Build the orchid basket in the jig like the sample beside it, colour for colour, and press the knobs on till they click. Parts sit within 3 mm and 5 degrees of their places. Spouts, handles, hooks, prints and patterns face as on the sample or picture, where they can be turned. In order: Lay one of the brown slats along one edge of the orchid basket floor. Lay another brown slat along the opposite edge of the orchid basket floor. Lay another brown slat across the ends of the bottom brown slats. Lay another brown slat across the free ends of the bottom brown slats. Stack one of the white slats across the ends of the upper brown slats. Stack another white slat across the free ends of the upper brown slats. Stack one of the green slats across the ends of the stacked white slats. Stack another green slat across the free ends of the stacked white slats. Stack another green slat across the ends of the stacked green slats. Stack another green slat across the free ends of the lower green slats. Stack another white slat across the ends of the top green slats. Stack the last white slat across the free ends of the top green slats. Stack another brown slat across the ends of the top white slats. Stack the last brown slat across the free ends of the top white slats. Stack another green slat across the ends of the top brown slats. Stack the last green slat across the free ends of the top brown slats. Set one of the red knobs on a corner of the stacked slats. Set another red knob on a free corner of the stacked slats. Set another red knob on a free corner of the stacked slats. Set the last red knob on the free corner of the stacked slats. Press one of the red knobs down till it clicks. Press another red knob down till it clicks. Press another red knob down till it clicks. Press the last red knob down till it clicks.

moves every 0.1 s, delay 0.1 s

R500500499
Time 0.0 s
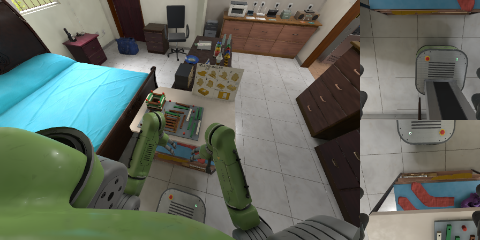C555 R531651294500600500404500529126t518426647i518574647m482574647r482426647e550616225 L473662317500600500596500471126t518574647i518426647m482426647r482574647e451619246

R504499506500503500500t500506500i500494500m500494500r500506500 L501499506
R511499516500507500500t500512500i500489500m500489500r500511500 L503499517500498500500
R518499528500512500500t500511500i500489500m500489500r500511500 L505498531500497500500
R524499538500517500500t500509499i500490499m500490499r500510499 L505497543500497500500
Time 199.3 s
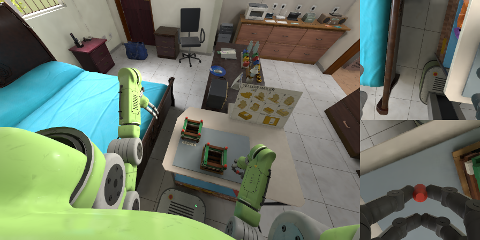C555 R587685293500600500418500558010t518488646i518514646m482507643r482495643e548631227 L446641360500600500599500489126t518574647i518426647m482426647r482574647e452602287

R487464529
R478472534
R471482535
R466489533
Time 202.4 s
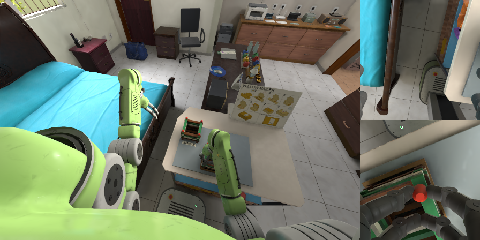C555 R540679305500600500418500558010t518488646i518514646m482507643r482495643e549632230 L446642360500600500599500489126t518574647i518426647m482426647r482574647e452603287

hold
hold
hold
hold
Rt500507498i500490497m500494498r500506498
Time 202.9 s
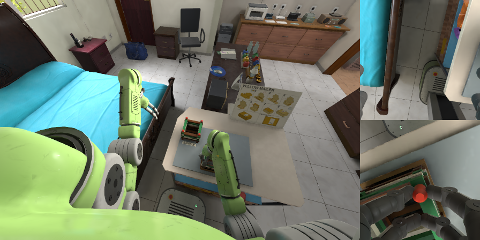C555 R540681305500600500418500558010t518487646i518513646m482507643r482495643e549633230 L446642360500600500599500489126t518574647i518426647m482426647r482574647e452603287

Rt500501500i500499500m500499500r500501500
Rt500499500i500501500m500501500r500499500
R501501499t500499500i500501500m500501500r500499500
R501500499t500498500i500502500m500502500r500498500
Rt500497500i500502500m500503500r500497500
R500498498t500494500i500506500m500507501r500491501
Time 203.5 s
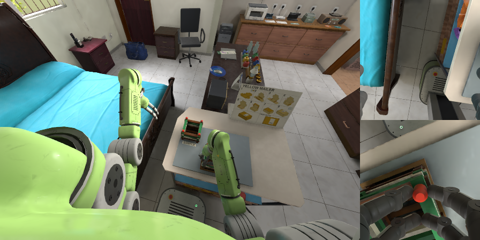C555 R540681305500600500418500558016t518484647i518516646m482510644r482492644e549633229 L446642360500600500599500489126t518574647i518426647m482426647r482574647e452603287

R500494498i500504500m500508502r500489502
R500486499m500508502r500491502
R500481499r500494501
R500486499m500503501
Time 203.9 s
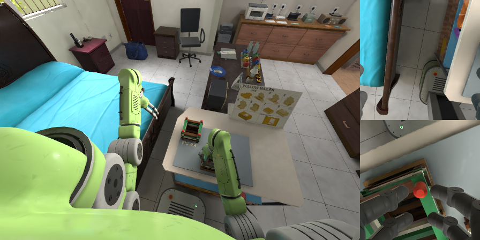C555 R540675305500600500418500558025t518479647i518520646m482518646r482482646e549631230 L446642360500600500599500489126t518574647i518426647m482426647r482574647e452603287

Rm500502501
hold
hold
R501500500t500505500i500495500m500495500r500504500
R501500501
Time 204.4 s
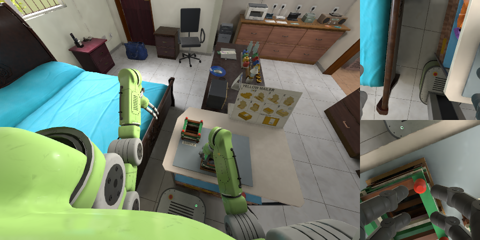C555 R540674305500600500418500558025t518480647i518520646m482520647r482480646e548630230 L446642360500600500599500489126t518574647i518426647m482426647r482574647e452603287

Rt500505500i500495500m500494500
R500500499t500505500i500495500m500495500r500504501
Rt500505500i500495500m500495500r500504501
Rt500505500i500495500m500494500r500505500
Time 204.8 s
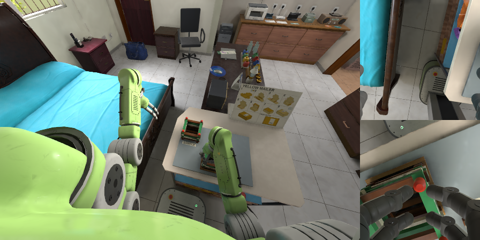C555 R540675305500600500418500558009t518488647i518513647m482512647r482486647e548630231 L446642360500600500599500489126t518574647i518426647m482426647r482574647e452603287

Rt500505500i500495500m500494500r500506500
Rt500505500i500495500m500494500r500506500
Rt500505500i500495500m500495500r500505500
Rt500501499i500499499m500498499r500502499
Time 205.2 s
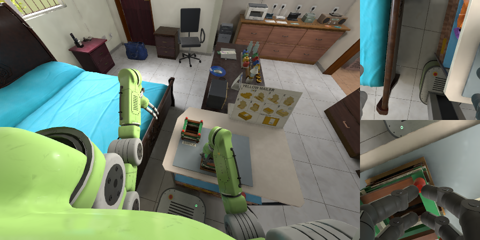C555 R540675305500600500418500558000t518494647i518508647m482506647r482492647e548630231 L446642360500600500599500489126t518574647i518426647m482426647r482574647e452603287

Rt500509496i500487494m500487494r500513494
Rt500519490i500473485m500473484r500527485
R500502499t500521488i500470482m500469480r500531481
R500505499t500513493i500480489m500479488r500521489
R501507499t500506497i500490496m500489495r500510495
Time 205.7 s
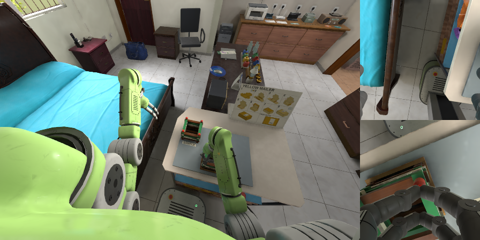C555 R540676305500600500418500558000t518496646i518506646m482504646r482494646e548631230 L446642360500600500599500489126t518574647i518426647m482426647r482574647e452603287

R501508499t500501499i500498499m500497498r500503498
R501511498t500501499m500497498r500503498
R502513498t500504498i500495498m500493496r500508496
R502513498t500505498i500494498
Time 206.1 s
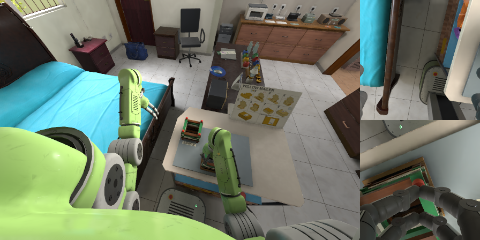C555 R540677306499600500418499558000t518494645i518506644m482505646r482493646e549632232 L446642360500600500599500489126t518574647i518426647m482426647r482574647e452603287

Rm500492497r500508497
hold
Ri500493499
R502511498t500506499m500491496r500509497
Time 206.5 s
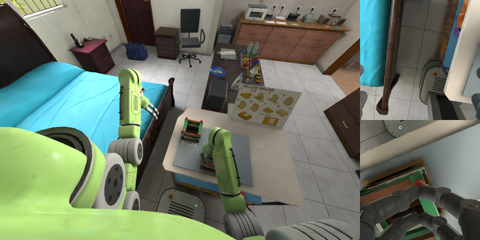C555 R540677306499600500418499558000t518494645i518505644m482505646r482493646e549632232 L446642361500600500599500489126t518574647i518426647m482426647r482574647e452603288

R501506498
R501500499
R502493505
R504488513t500507497i500492497m500490496r500510496
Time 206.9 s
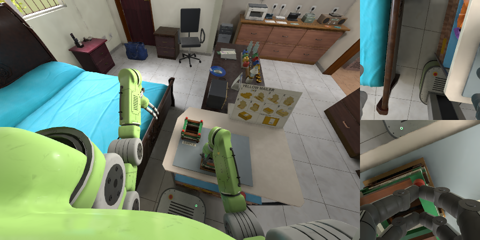C555 R540675306500600499418500558000t518494646i518506646m482505646r482493646e548631232 L446642360500600500599500489126t518574647i518426647m482426647r482574647e452603287

R507489526t500508497i500490496m500489495r500511495
R511494539t500508496i500488495m500487494r500512494
R510498536t500509496i500487495m500486494r500514494
R506499518t500510495i500486493m500485493r500515493
